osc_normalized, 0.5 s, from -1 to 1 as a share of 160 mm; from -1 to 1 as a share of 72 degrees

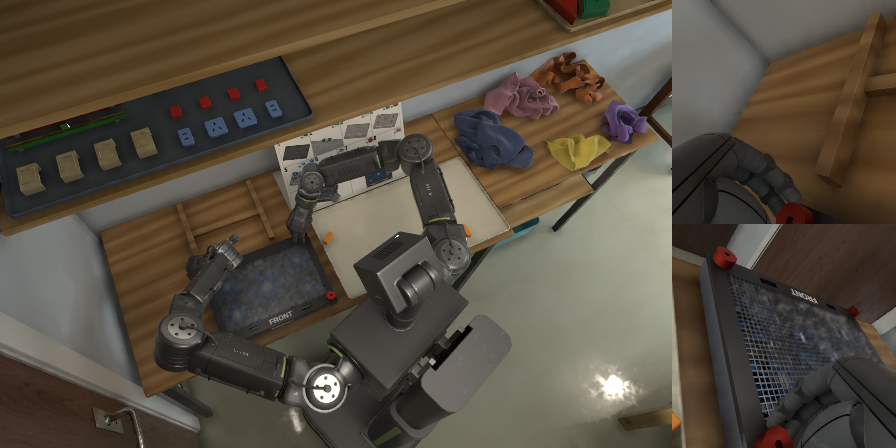R 459 -90 50, 1 -1 -100, -37 93 -1, 20, tips 13 23 104, 20 55 105, 6 56 105, -8 34 55, -18 33 50. L 568 200 51, -1 1 -100, -83 -56 0, 21, tips 13 -22 105, 20 -55 105, 5 -56 106, -8 -33 55, -18 -33 50. Base. Camera -42 341 1362, 31 -36 -88, -70 -71 4

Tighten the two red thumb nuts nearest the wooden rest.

[-0.015, 0.007, -0.003, 0.001, 0.008, -0.606, 0.96, 0.006, 0.125, -0.050, -0.011, -0.075, -0.024, -0.003, -0.082, -0.036, -0.006, 0.005, -0.022, 0.006, 0.003, -0.020, -0.003, 0.002, -0.003, -0.005, 0.002, -0.542, 0.92, 0.011, -0.107, -0.043, -0.009, 0.064, -0.022, -0.007, 0.059, -0.029, 0.000, 0.000, -0.022, 0.005, -0.007, -0.012, 0.000, 0.000, 0.000]
